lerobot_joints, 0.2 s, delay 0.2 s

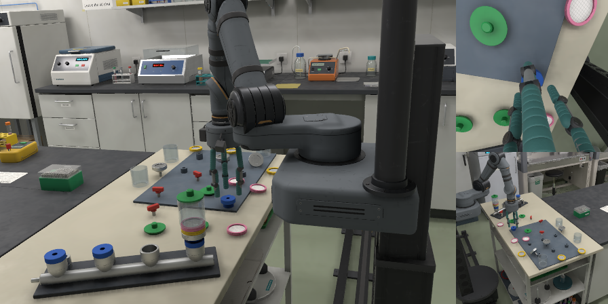R joints -12 67 31 137 -2 14 -24, 366 -182 61, 1 0 -100, -58 -81 0, 57. Torso joints 771. Base. Camera -25 944 564, 30 -90 -31, -95 -30 -6
{"j1.pos": -12.3, "j2.pos": 67.3, "j3.pos": 30.8, "j4.pos": 136.8, "j5.pos": -2.5, "j6.pos": 14.0, "j7.pos": -23.9, "grip.pos": 44, "t1.pos": 770.7, "forward.pos": 0.0, "left.pos": 0.0, "turn_left.pos": 0.0}

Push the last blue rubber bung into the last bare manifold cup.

{"j1.pos": -12.7, "j2.pos": 67.6, "j3.pos": 31.2, "j4.pos": 136.9, "j5.pos": -2.9, "j6.pos": 13.1, "j7.pos": -22.8, "grip.pos": 44, "t1.pos": 770.7, "forward.pos": 0.0, "left.pos": 0.0, "turn_left.pos": 0.0}
